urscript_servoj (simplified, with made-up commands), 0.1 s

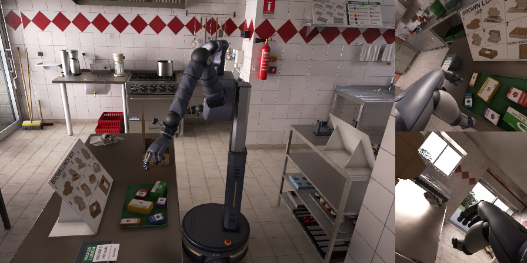R joints -52 32 14 132 -12 -3 43, 366 -304 1001, 66 11 -74, 73 12 67, 35, tips 15 22 124, 21 73 125, 4 72 125, -13 73 122, -28 75 109. L joints -16 143 -51 114 20 -10 151, 340 629 1112, 0 0 -100, -59 -81 0, 84, tips 15 3 125, 24 -96 126, 6 -96 125, -10 -40 66, -21 -39 59. Torso joints 829. Base. Camera 127 1734 1740, 2 -92 -38, -100 -4 3
right: servoj([-0.9047, 0.5502, 0.2492, 2.3019, -0.2019, -0.0459, 0.7445])
right: rq_move(161)
right: set_thumb([0.015, 0.022, 0.124])
right: set_index([0.021, 0.073, 0.125])
right: set_middle([0.004, 0.072, 0.125])
right: set_ring([-0.013, 0.073, 0.122])
right: set_little([-0.028, 0.075, 0.109])
left: servoj([-0.2759, 2.4975, -0.8968, 1.9862, 0.3485, -0.1781, 2.6284])
left: rq_move(33)
left: set_thumb([0.015, 0.003, 0.125])
left: set_index([0.024, -0.096, 0.126])
left: set_middle([0.006, -0.096, 0.125])
left: set_ring([-0.010, -0.040, 0.066])
left: set_little([-0.021, -0.039, 0.059])
set_torso([0.829])
set_base([0.000, 0.000, 0.0000])

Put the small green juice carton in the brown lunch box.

right: servoj([-0.9035, 0.5500, 0.2482, 2.2995, -0.2021, -0.0446, 0.7444])
right: rq_move(160)
left: servoj([-0.2505, 2.4713, -0.8965, 1.9932, 0.3367, -0.1904, 2.5846])
left: rq_move(34)
left: set_middle([0.006, -0.095, 0.125])
left: set_ring([-0.010, -0.040, 0.065])
set_base([0.000, 0.000, 0.0002])
